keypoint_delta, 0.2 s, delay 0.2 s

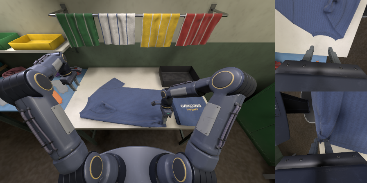R 192 666 296, 0 91 -42, -1 42 91, 18. L -448 506 487, 0 100 0, 0 0 -100, 45. Base. Head 0 49. Camera 1509, 0 75 66, 100 0 0

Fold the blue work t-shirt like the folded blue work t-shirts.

R499468491501512510500514556 L500500500 B500500500 E501500
